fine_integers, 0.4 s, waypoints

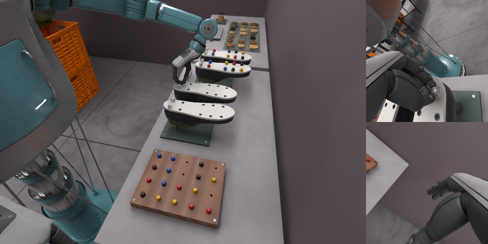R 407 -198 240, 0 0 -100, 100 0 0, 96, tips 15 -12 123, 21 106 124, 4 106 125. L 359 487 123, 1 -1 -100, 72 69 0, 1, tips 11 -40 122, 24 -59 125, 6 -54 125. Base. Camera 627 -218 586, -26 68 -68, 94 34 -1
40713,-19759,23983,-22204,-22208,-14,9600,1502,-1200,12308,2122,10562,12426,404,10632,12533,35895,48654,12291,12229,28768,-137,115,1099,-4023,12248,2353,-5906,12538,636,-5370,12456,0,0,0

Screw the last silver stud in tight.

40703,-19648,24012,-22211,-22214,0,9600,1500,-1198,12309,2123,10560,12426,403,10630,12534,35512,49305,11949,12274,28915,-49,1352,1495,-3121,12451,2355,-6310,12519,640,-6214,12481,-1,8,1
